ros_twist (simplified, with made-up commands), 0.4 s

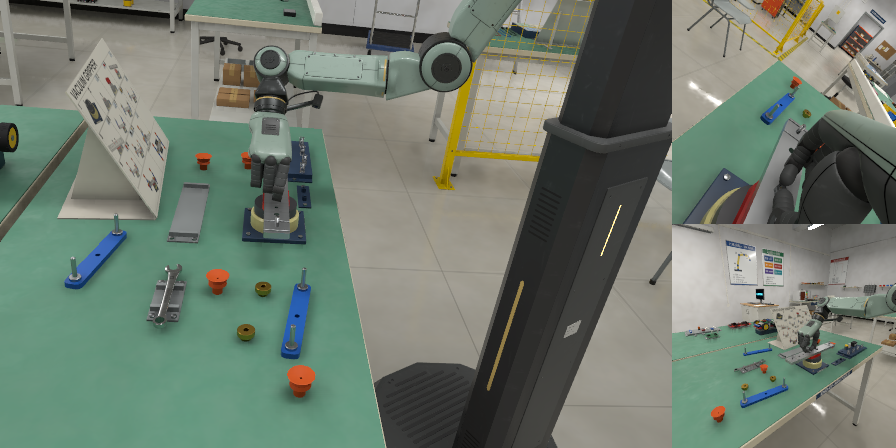R 272 447 889, -5 2 -100, -86 50 5, 0, tips 22 42 129, 25 68 132, 8 53 80, -13 49 72. Base. Camera -645 1004 1432, 69 -54 -48, -56 -82 11

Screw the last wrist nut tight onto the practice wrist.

twist: {linear: {x: 0.003, y: -0.002, z: -0.003}, angular: {x: -0.01, y: 0.00, z: -1.22}}
gripper: {position: 0.000}
thumb: {thumb_x: 0.000, thumb_y: 0.000, thumb_z: 0.000}
index: {index_x: 0.000, index_y: 0.000, index_z: 0.000}
middle: {middle_x: 0.000, middle_y: 0.003, middle_z: -0.007}
ring: {ring_x: 0.000, ring_y: 0.002, ring_z: -0.007}
cmd_vel: {linear: {x: 0.000, y: 0.000}, angular: {z: 0.000}}
